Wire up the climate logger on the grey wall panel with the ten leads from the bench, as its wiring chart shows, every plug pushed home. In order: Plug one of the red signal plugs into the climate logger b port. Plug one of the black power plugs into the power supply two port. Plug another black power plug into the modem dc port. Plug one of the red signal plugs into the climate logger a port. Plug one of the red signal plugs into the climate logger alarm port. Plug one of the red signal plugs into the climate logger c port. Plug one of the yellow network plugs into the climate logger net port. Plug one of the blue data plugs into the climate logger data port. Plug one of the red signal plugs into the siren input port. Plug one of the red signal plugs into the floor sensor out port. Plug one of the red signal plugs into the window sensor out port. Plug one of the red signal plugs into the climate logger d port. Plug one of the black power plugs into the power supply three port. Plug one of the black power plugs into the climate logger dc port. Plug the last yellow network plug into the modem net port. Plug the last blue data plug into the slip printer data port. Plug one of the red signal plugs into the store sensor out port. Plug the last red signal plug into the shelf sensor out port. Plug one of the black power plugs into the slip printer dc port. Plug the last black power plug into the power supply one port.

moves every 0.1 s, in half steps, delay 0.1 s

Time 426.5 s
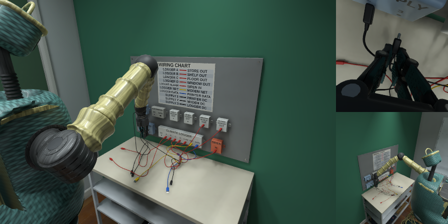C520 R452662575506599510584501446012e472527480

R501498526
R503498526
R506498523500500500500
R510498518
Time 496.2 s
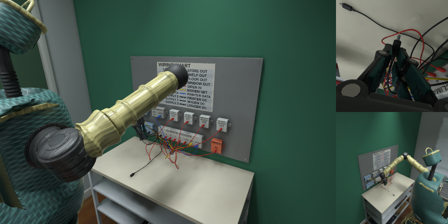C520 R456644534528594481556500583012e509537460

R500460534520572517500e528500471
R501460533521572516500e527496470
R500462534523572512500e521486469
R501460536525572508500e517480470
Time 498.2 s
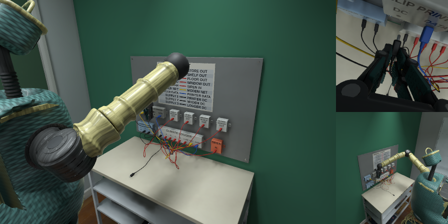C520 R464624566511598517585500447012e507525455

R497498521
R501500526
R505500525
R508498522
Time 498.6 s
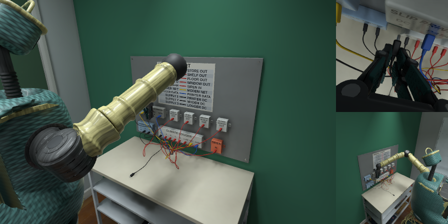C520 R464624571511598517584500446012e505526458

R510498518
R510498515e502512506
R507500512
R506498510
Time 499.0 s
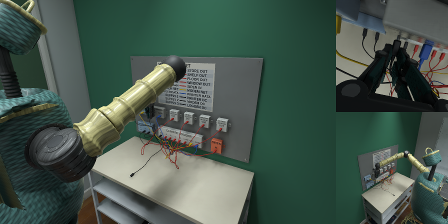C520 R466624574511598516584500446012e504528460

hold
hold
hold
R508498509
R511498517
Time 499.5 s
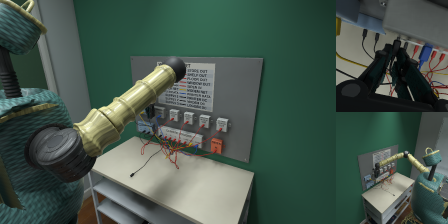C520 R466624574510598516584500446012e504529460

R511498517
hold
R504498505
R500496497
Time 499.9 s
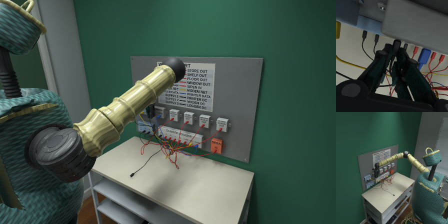C520 R467624575511598516584500446012e504529461

R499496496
hold
hold
R497496497500502500510
hold
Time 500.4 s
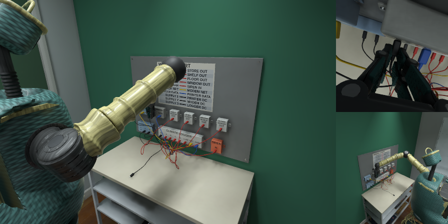C520 R467624575511598517584500446012e504528460

hold
hold
hold
hold
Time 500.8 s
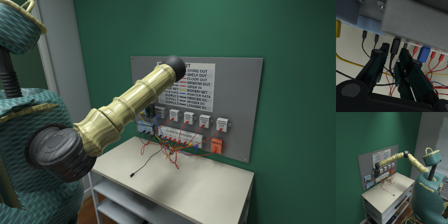C520 R467624575511598517584500445022e504528460

R500500500
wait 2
R496494495
R491486486
R479476468e507478481
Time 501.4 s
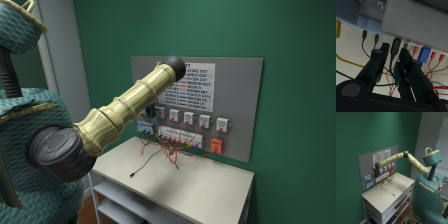C520 R466623574511598517584500445022e504527459

R468470449e510468471
R457474429500494500500e512460461
R451482416500486500500e517464457
R457500421498468501500e528486458
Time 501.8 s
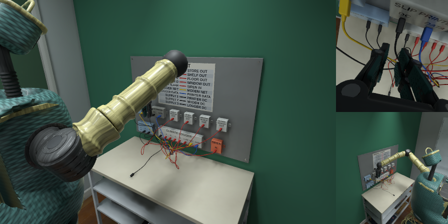C520 R458618562511598518586500448022e507519451

R470518433497450500500e539510462
R482536444496434501500e548534467
R487542451496426501503e551546470
R490544451496422501503e549548472
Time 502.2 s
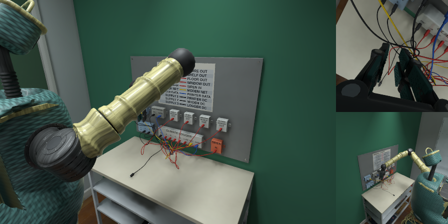C520 R452622548503598519599500486022e516524444

R489544449497420500500e546552474
R487544451497422500500e543552477
R490544451497422500500e537552479
R492544452497422500500e533548480
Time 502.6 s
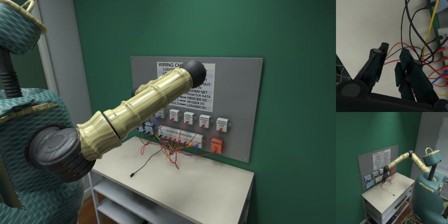C520 R450632537493598516590500544025e525535439

R490544451497422500500e527548485
R489542452499422498500e522544489
R487544451499422498500e519544492
R490544451499422498500e516540494
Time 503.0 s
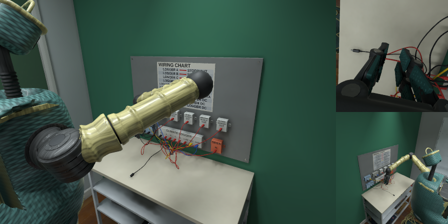C520 R448642526486599508550500587025e531544436

R490544451497422497500e515536496
R490544451497422497500e512532498
R490544451500422497503e505534503
R490544451500422497500e505530503
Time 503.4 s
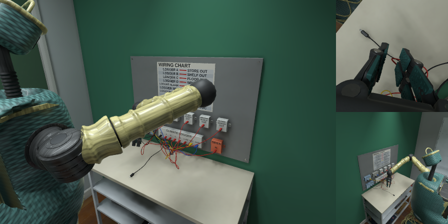C520 R446651515486599499493500600025e533552436

R490542451500422497500e502528506
R490544451500420497500e501524507
R490544454502422499500e498524510
R489548459502432499500e499524508
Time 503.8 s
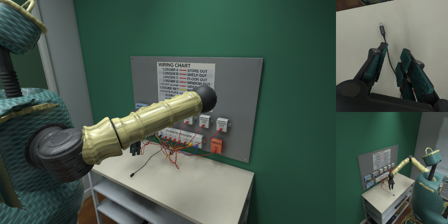C520 R444661504490599492438500578028e533558437

R492554465502442499500e494526515
R492564478499462498500e492534522
R492568491500482500500e491538523
R493558498500494500500e494532518
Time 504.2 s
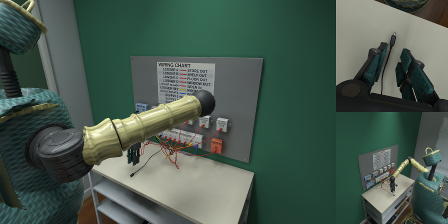C520 R442674498494599490414500551028e532565441

R496536501500498500500e495522512
R498516501e498512504
hold
hold
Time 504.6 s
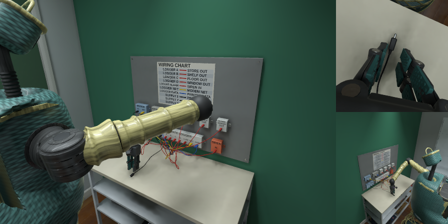C520 R442681498494599489413500549028e532568442

hold
R502510499500500500496
R506522498500500500494
R506532498
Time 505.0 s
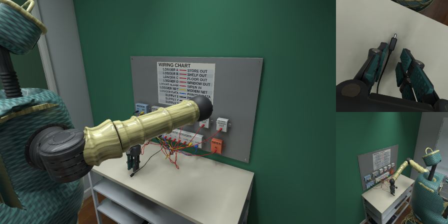C520 R442683498494599489413500549024e532569442

R504534499e500524503
R502526499e500520503
R499516498e500512500
R499508498
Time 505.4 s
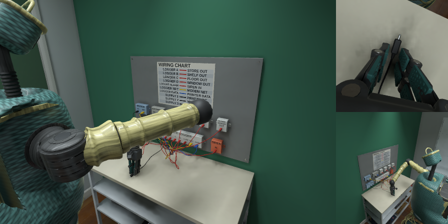C520 R443689498494599489413500549022e531573443

R499504498500502500500
hold
hold
R500504500500500500490
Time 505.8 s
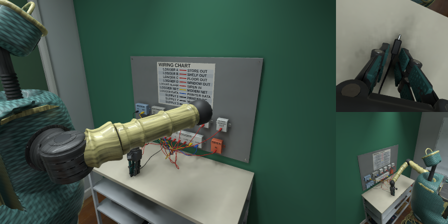C520 R443689498494599490413500550022e531573443

R500504500500500500490
R500502500498500501490
R499502498498500501487
hold
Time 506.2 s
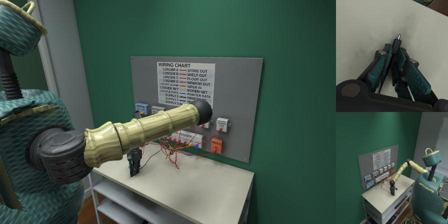C520 R443689498494599490413500550013e532573443

hold
hold
hold
R499492498
R499476498
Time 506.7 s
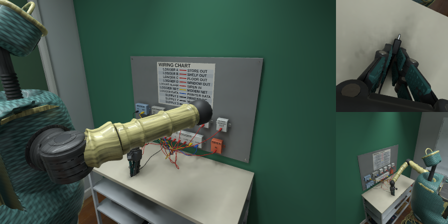C520 R443689498494599490413500550012e532572443

R498448501e505472488
R498426504500504500500e506458485
R495422509501516502500e506456482
R488430520503530503500e504466486
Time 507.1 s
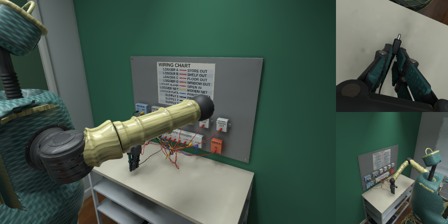C520 R443675499493599491416499554012e533564439

R481452534505550506500e504486489
R479472546508568509500e500496497
R474488550511576509500e498504504
R474490553512578508500e495502509
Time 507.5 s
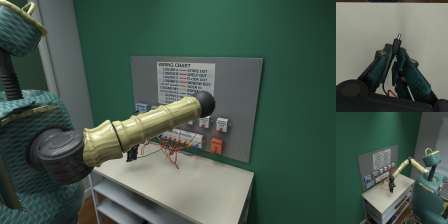C520 R438667508486599501449492586012e533562439

R473490551512580505500e490502519
R474488553513580503500e483498527
R474490553516578500500e475498536
R475492552514576498500e471502543
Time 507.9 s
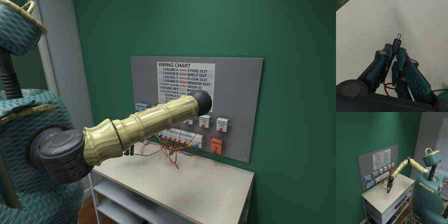C520 R433665519490598518506483598012e529562445

R475490552513578497500e461502553
R475490552513580494500e455504561
R475490552512580493500e447506568
R475490552511580491500e437506574
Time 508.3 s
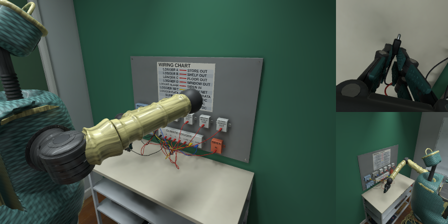C520 R428663530507596528559474576012e520563457

R475492552509580489500e426506577
R475490552508580488500e415500579
R474488550506580485500e409502578
R476488549503578485500e410510573
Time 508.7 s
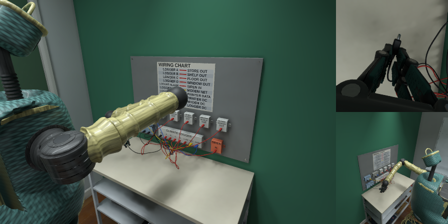C520 R423661541531593521589464528012e502564474

R476490549501578486500e406514568
R476492549501580486500e406518563
R477490550498576486500e413526555
R484490555495570488500e412510547
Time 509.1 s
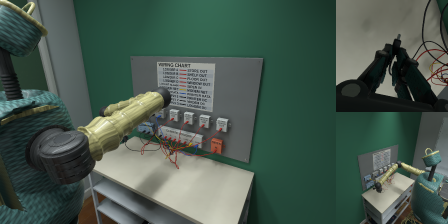C520 R418658552546589497585455475012e483568487

R504494570498552491500e417486538
R523494587499532493500e434492527
R541494599500514497500e451510520
R551504598e462522516
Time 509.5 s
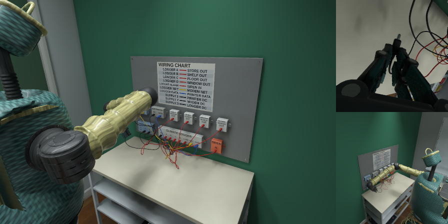C520 R421657570548586482573450453012e467569494

R551510585e467524514
R542514569e474524509
R530514548e481522505
R520510530502498499500
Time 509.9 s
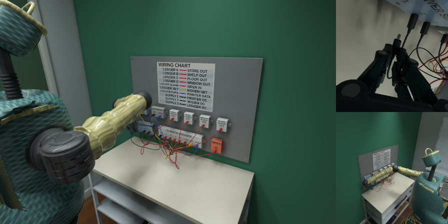C520 R430659586547586482573450453012e460574496

R512506514
hold
hold
hold
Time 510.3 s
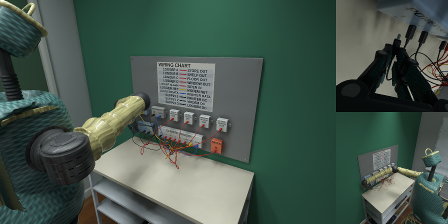C520 R432660587548586482573450453012e459575497

R499506508
R498512520
R499514524500502500500
R502512524
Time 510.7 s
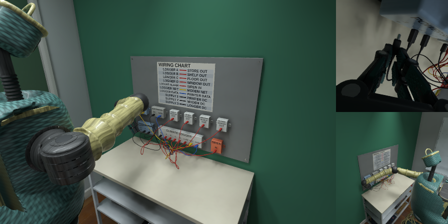C520 R432662591548586482573450453012e455578498

R507506520
R510500518
R510498515
R509500514
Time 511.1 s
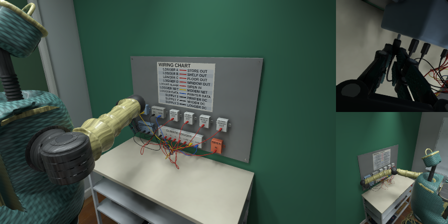C520 R433663595547586481573450453012e451580499

hold
hold
hold
R509500514
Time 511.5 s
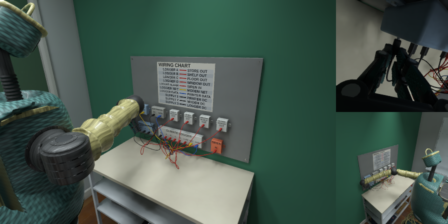C520 R433663595547586481572450453012e450580499

R514500520
R514500520
hold
R506500508
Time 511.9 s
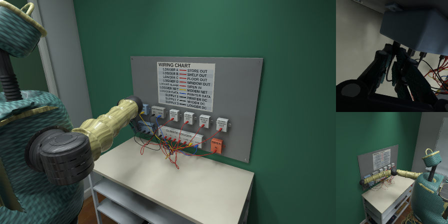C520 R434663596547586480572450453012e448582500

R501500502e520496496
R500500500
hold
hold
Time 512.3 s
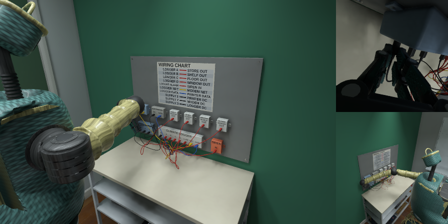C520 R434663596548586482573450453012e451581499

R501500502500500500510
hold
hold
R499498498
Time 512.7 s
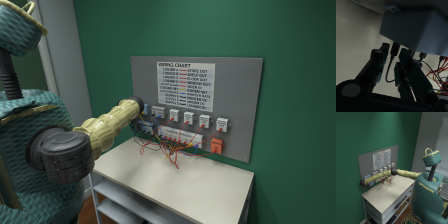C520 R434663596547586482572450453022e450581499

hold
hold
hold
R495494497
R485488492
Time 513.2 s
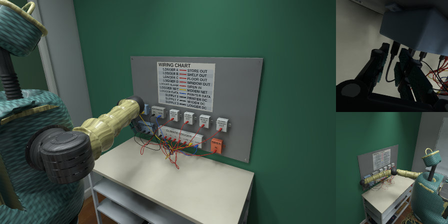C520 R434663596548586482573450453022e451581499

R470480476
R454474455
R442474431501500502500e542458488
R436476410501500502504e553460482
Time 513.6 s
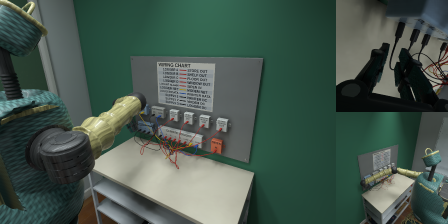C520 R425658587548586483573450453022e456573498

R442482393501500504500e563466479
R454488385502500506508e568468475
R482492385504502507500e581472466
R509490389502502509507e592474457
